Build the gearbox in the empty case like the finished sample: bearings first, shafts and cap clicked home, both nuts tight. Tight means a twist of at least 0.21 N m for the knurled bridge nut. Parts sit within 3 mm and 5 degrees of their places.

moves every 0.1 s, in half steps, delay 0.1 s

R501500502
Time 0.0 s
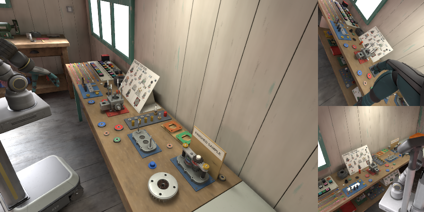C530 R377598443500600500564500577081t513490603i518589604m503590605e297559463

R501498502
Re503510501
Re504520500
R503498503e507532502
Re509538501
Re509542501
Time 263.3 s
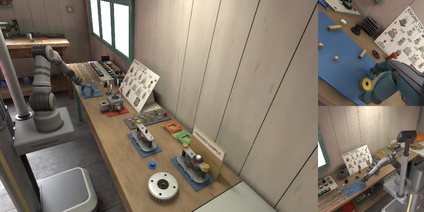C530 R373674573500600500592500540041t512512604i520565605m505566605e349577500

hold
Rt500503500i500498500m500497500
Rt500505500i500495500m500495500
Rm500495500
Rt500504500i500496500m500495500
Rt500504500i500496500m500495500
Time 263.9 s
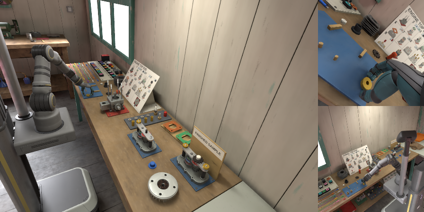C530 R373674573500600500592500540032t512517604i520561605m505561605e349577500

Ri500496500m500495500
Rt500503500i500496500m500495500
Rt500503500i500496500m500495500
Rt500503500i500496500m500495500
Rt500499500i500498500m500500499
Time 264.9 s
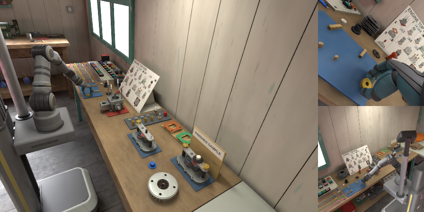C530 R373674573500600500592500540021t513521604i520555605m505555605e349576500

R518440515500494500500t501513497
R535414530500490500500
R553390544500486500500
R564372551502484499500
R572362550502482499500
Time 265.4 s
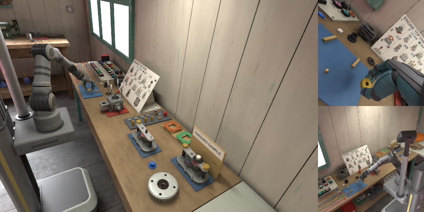C530 R379658578500600500589500545020t513521604i520554605m505554605e354573495

R577358546500482500500
R580358536500482500500
R587360527500482500500
R597368509500482500500
R610382491500480500500
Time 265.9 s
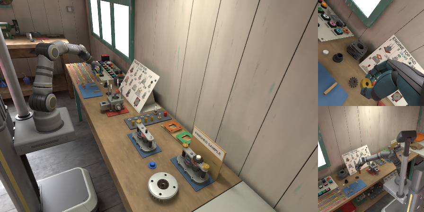C530 R394631586500600500583500555020t513521604i520554605m505554605e360572493

R626416466500480500500
R637452444502480499500
R644486427502482499500
R643508414501482497500
R638518406499482498500
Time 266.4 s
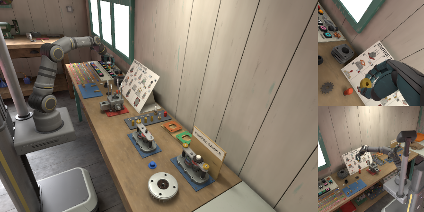C530 R420615579499600500575500567020t513521604i520554605m505554605e369571488

R632522397499482498500
R623522390500482500500
R616524382500482500500
R608522372500480500500
R600522367500480500500
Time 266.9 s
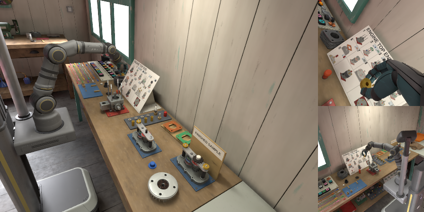C530 R448619557500600500565500576020t513521604i520554605m505554605e376570481

R589522360499480498500
R581522357499482498500
R572522351497482499500
R567522349498482501500
R560522345498480501500
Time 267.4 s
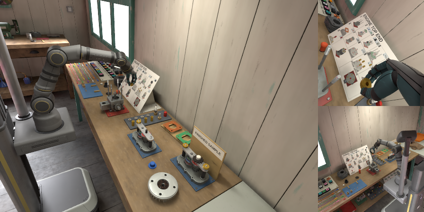C530 R466624527500600500554500584020t513521604i520554605m505554605e383570472

R554520343500480500500
R549520341500480500500
R545520340500482500500
R540526340500482500500
R537530343500482500500
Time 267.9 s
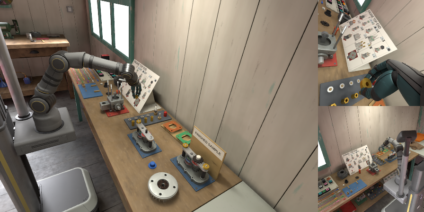C530 R478629490500600500540500592020t513521604i520554605m505554605e394575462

R529540355500486500500t500514496i499495498m500493498
R522548370498490501500
R512554408
R506550442
R504534475
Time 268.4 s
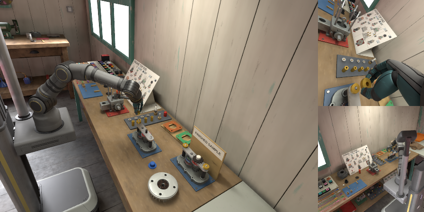C530 R483639462500600500532500595020t512522604i520555605m506555606e402583452

hold
hold
hold
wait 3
R499500503
hold
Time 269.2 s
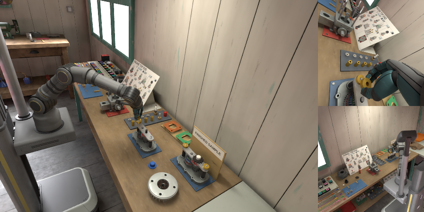C530 R483642460500600500532500595020t512522604i520555605m506555606e403584452

hold
hold
hold
B500496500
B499485500
B499469500
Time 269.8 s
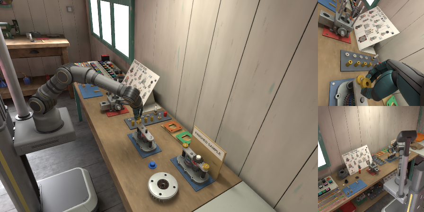C530 R484642459500600500532500595020t512522604i520555605m506555606e403583450

R502500495502498499500 B498454500
B498444500
B498442500
B498447501
B498457501
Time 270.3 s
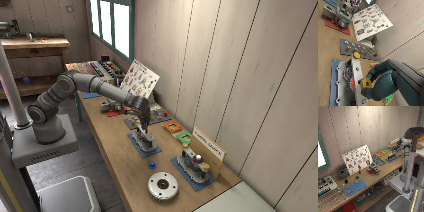C530 R497642435500600501532499595020t512522604i520555605m506555606e416583427

B499471500
hold
hold
hold
Rt502513496i500495499m499491497
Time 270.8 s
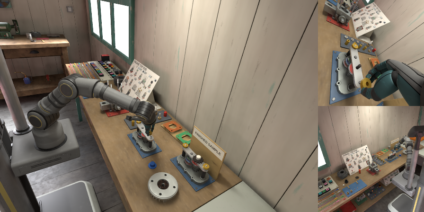C530 R500642430500600500532499595020t512522604i520555605m506555606e420583421

hold
hold
hold
R504510511
R510522522
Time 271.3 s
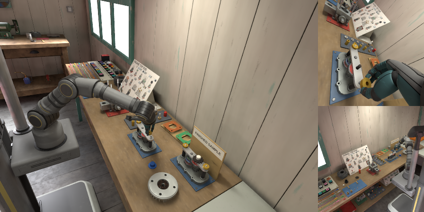C530 R501642429500600500532499595020t514522604i521555605m505554606e420583421

R514530531498502501500
R516528530
R510520522
hold
hold
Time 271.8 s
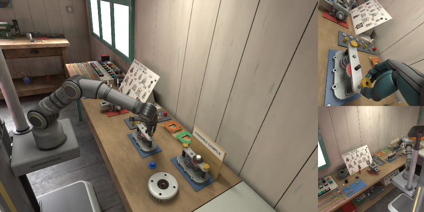C530 R503647435500600500532500595020t514522604i521555605m505554606e422585423

hold
Rt499513497m500492497
R500502500502500493500
R500504500502500489500
R498508501502500489500
R498510501
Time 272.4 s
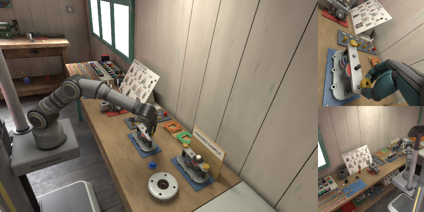C530 R503648435504600500532498595020t513521604i521554605m506554606e421584423

R501510502
hold
hold
hold
R500508500
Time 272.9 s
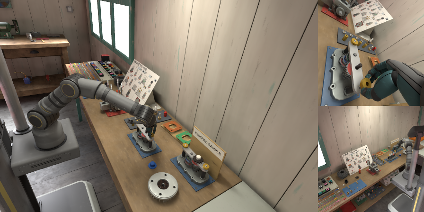C530 R503650435506600501532497595020t513521604i521554605m506554606e421584422

R500516500500506500500
R500516500500540500500
R500508500500576500500
R500500500499604498500
R500500500500608500500t502514496
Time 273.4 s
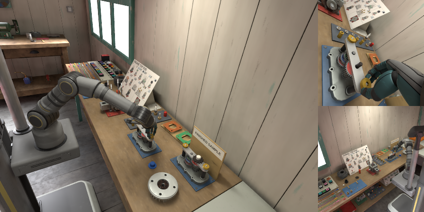C530 R503652435506600500549498587020t512521604i521554605m506554606e418581424

R500500500500580500500
hold
hold
R500500500499502498500
hold
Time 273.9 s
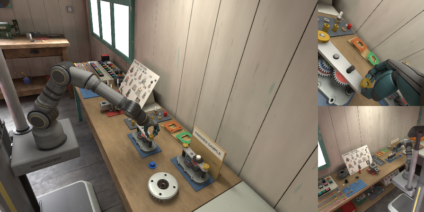C530 R503652435505600497586498551020t512522604i521554605m506555606e409574430

hold
hold
R502500499505500507500t502510498i499497499m499493497
R506502498506500511500t501503499i500499500m500498499
R524502489506500511500t500499500i500501500m500501500
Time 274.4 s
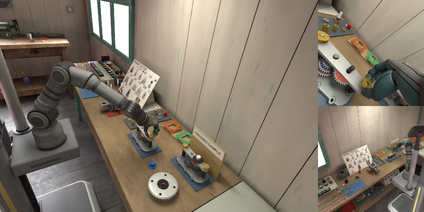C530 R503652435504600498586498551020t513522604i521555605m505555606e409574430

R538502488t500499500i500501500
R519502516t499500500i500502500m500503500
R485502551t499501499i500503500m500503500
R449500547t500499499i500505500m500506500
R440498512t505503500m500505500
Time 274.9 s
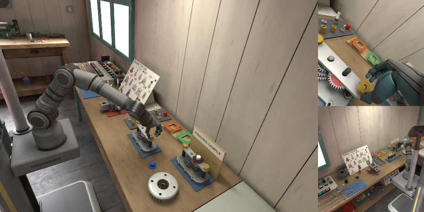C530 R505652437500600500586500551033t508512604i521557605m505557606e413576430

R475498456t504504500i499503500
R519500425
R555500447t500501500
R560502488m499494498
R525500544
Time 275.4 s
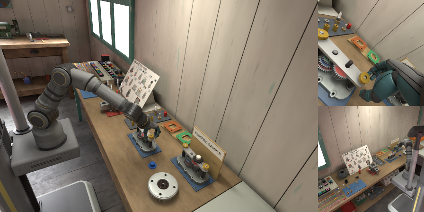C530 R505652430500600500586500551034t513517604i520563605m506563606e411575428

R483500575
R447500552
R438500512
R474500454t504506500
R519500425t501502500
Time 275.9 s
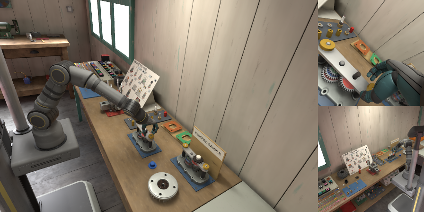C530 R499652438501600500586500551033t512516604i520561605m505561605e408574431

R555500447
R560502488i500499500
R525500544i499495500
R483500575i500499500
R446500550
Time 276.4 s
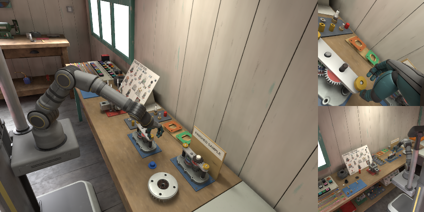C530 R506652436500600500586500551036t507513604i520561605m505562605e413576430

R438500512t506504500
R474500454t505505500
R519500425t501502500
R557500447
R562502488
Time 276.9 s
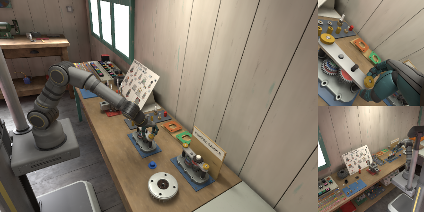C530 R502652433501600500586499552036t513517604i521565606m506565605e409574429

R527500543
R483500575
R447498552
R437500513t506504500
R472500455t505506500e484490491
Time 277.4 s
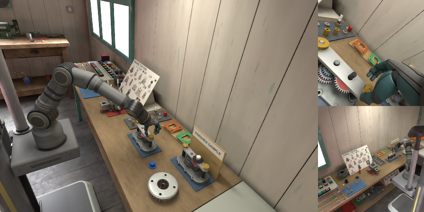C530 R502652439500600500586500551035t510514604i520562605m505562605e411575430

R519500425t502502500
R557500447
R562502488t500499500
R525502544
R483500575
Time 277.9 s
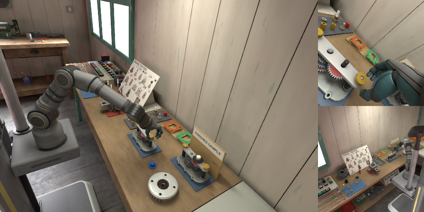C530 R507653433500600500586500551032t513517604i520562605m505562605e414578430

R447498552
R438498512t505505500
R474500454t504506500
R519500425t501502500
R554502446m500499500
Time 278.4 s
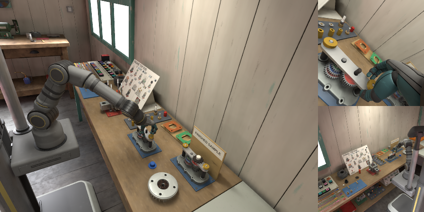C530 R499652436501600500586499552034t513517604i520562605m506566606e408573431

R560502488m499494499
R525502544
R483500575
R447500552
R434498518
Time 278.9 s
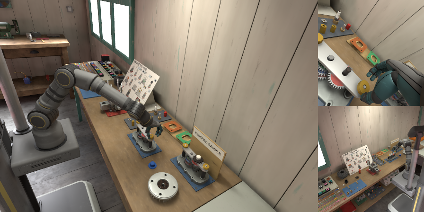C530 R505653437500600500586500551038t508511604i520562605m505561605e413577430

R452500490t504505500
Rt501502500
hold
Rm500499500
hold
R504500492
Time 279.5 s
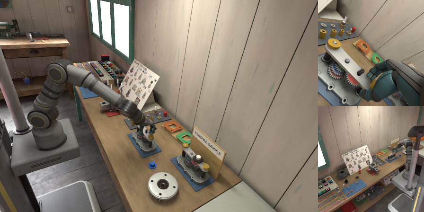C530 R497653438500600500586500551033t513517604i520562605m506563605e406572431

R523500464m500498500
R545500436
R564500448m499496500
R562500488m498492499
R525500544i498495500m499497500
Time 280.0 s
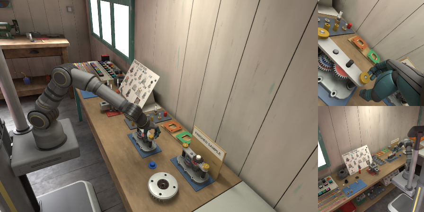C530 R504653430500600500586500552033t513517604i521564605m506562606e411575429

R483500575i499499500m500500499
R447498552m500501500
R438498512
R475500456t504505500
R519502425
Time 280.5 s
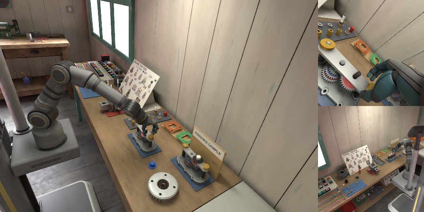C530 R499652437501600500586499551033t513517605i520562605m506563606e408573430

R555502447
R560502488i500499500
R525500544t500499500i500495499m500498499
R483500575i500499500
R447498552
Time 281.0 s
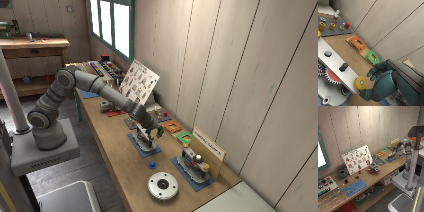C530 R506653436500600500586500551036t508513605i520561605m505561605e413577430

R438498512t505504500
R474500454t504506500
R519500425t501502500
R555502447
R562502488e550534507
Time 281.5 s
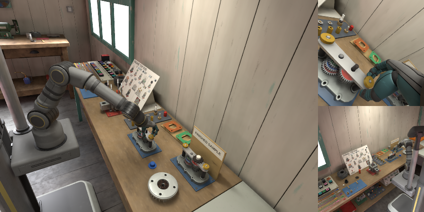C530 R503653431500600500586500552035t513517605i521566606m506563605e411575428

R527502543i499495499
R483500575i500498500
R446498550
R437498513
R474500454t505506500
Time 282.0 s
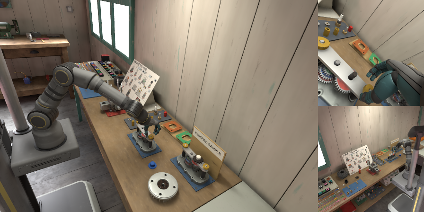C530 R501653439501600500586500551033t512515605i520561606m506561605e409574432

R519500425t501502500
R555502447i500501500
R560502488
R525502544i499495499
R483500575i500498500
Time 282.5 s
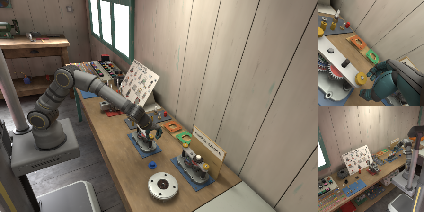C530 R507653432500600500586500552032t513517605i520563606m506562605e414577429

R447498552
R438498512
R474500454t504505499
R518500423t501502500
R555500447i500501500
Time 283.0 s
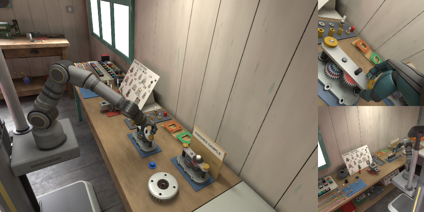C530 R499653436501600500586499552034t513517604i520561606m507566606e408573431

R562502488
R527500543i498495499
R483500575i499498499
R447498552t500499500
R437500513t506504500
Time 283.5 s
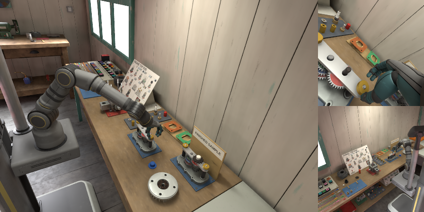C530 R504653439500600500586500551036t509512605i520561605m506561605e411575432

R475500456t505506499
R518500423t501502499
R555500447
R564502483
R547500510
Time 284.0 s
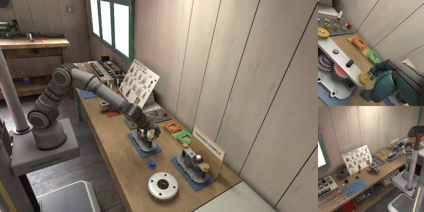C530 R504653431500600500586500551033t513517604i520563605m506562605e411575429

hold
hold
R502500499
hold
R498500505
R479500536
